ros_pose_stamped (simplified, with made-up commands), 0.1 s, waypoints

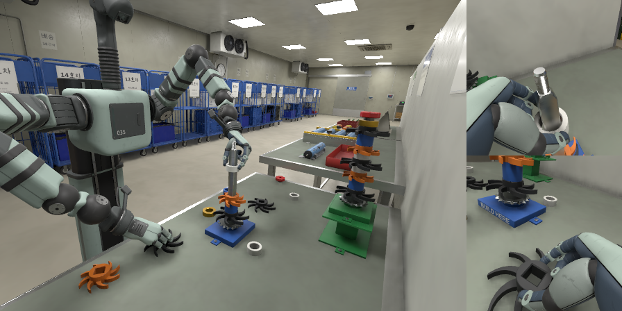R 427 -159 23, -9 62 -78, 99 13 -1, 26, tips 13 13 105, 12 67 105, 5 36 62, -9 34 56. L 567 2 227, -4 -61 -79, -100 5 1, 22, tips 14 -16 104, 13 -64 105, 5 -37 53, -9 -36 47. Base. Camera 858 -573 437, -43 86 -27, 89 46 4
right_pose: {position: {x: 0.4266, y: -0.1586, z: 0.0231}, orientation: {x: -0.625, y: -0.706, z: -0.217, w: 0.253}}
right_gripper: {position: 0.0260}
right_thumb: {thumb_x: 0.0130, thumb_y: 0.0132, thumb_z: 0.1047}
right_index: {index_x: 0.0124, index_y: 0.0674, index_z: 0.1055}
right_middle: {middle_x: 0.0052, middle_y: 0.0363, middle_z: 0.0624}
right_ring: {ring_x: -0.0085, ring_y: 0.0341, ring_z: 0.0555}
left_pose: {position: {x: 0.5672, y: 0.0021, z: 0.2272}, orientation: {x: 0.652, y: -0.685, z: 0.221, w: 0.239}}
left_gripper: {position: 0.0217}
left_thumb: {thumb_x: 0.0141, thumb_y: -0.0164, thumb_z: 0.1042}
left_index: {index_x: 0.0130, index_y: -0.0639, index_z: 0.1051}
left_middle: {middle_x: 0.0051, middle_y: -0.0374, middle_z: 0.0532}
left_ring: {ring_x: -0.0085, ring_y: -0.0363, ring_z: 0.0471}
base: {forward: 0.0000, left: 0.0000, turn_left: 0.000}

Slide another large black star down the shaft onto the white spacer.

right_pose: {position: {x: 0.4261, y: -0.1586, z: 0.0220}, orientation: {x: -0.626, y: -0.705, z: -0.216, w: 0.253}}
right_gripper: {position: 0.0245}
right_thumb: {thumb_x: 0.0129, thumb_y: 0.0165, thumb_z: 0.1041}
right_index: {index_x: 0.0130, index_y: 0.0656, index_z: 0.1053}
right_middle: {middle_x: 0.0052, middle_y: 0.0363, middle_z: 0.0625}
right_ring: {ring_x: -0.0085, ring_y: 0.0341, ring_z: 0.0556}
left_pose: {position: {x: 0.5674, y: 0.0029, z: 0.1959}, orientation: {x: 0.655, y: -0.682, z: 0.222, w: 0.239}}
left_gripper: {position: 0.0073}
left_thumb: {thumb_x: 0.0143, thumb_y: -0.0320, thumb_z: 0.1004}
left_index: {index_x: 0.0138, index_y: -0.0487, index_z: 0.1021}
left_middle: {middle_x: 0.0051, middle_y: -0.0375, middle_z: 0.0532}
left_ring: {ring_x: -0.0085, ring_y: -0.0355, ring_z: 0.0470}
base: {forward: -0.0002, left: 0.0001, turn_left: 0.000}
